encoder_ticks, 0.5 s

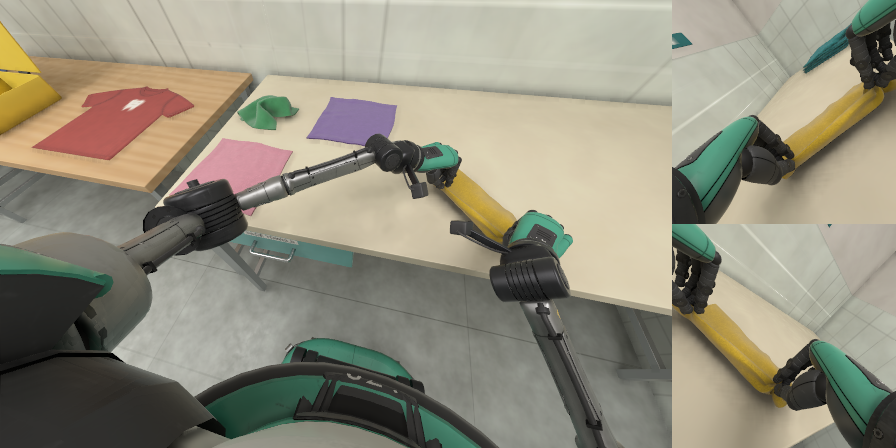R joints -6 25 -16 135 -33 -78 57, 447 -266 846, 37 -22 -90, 77 -48 43, 0, tips 14 39 124, 23 52 126, 6 49 125, -12 47 122, -28 49 109. L joints 61 16 -67 78 63 -29 -10, 582 -133 844, 23 -37 -90, -47 77 -43, 0, tips 16 -38 125, 21 -52 126, 3 -48 125, -13 -47 121, -27 -49 109. Torso joints 228. Base. Head 14 49. Camera 135 19 1266, 53 16 -83, 24 -97 -4
1979,2335,1868,3587,1676,1159,2700,0,14,39,124,23,52,126,6,49,125,-12,47,122,-28,49,109,2747,2236,1283,2936,2759,1714,1935,0,16,-38,125,21,-52,126,3,-48,125,-13,-47,121,-27,-49,109,228,0,0,2048,2210,2601

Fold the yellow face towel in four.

1952,2326,1828,3591,1639,1148,2728,0,19,72,106,18,28,115,4,41,120,-12,47,122,-28,49,109,2719,2276,1279,2988,2727,1701,1967,0,20,-75,105,18,-29,115,5,-40,120,-13,-47,121,-28,-49,109,228,0,0,2048,2210,2601
